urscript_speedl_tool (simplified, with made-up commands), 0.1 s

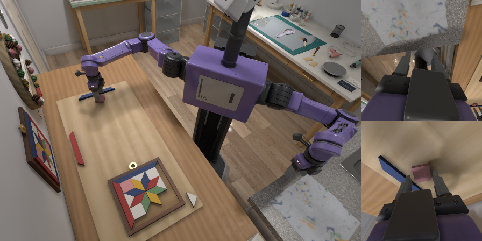R -404 884 891, 0 100 0, -1 0 -100, 56. L 508 747 374, 0 100 0, -98 0 -18, 55. Base. Camera 934, 6 77 63, 100 -7 0

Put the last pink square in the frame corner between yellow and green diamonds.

right: speedl(in_tool([0.000, 0.005, 0.038, 0.00, 0.00, 0.00]), a=5)
right: rq_move(103)
left: speedl(in_tool([0.000, 0.000, 0.000, 0.00, 0.00, 0.00]), a=5)
left: rq_move(105)
set_base([0.000, 0.000, 0.00])
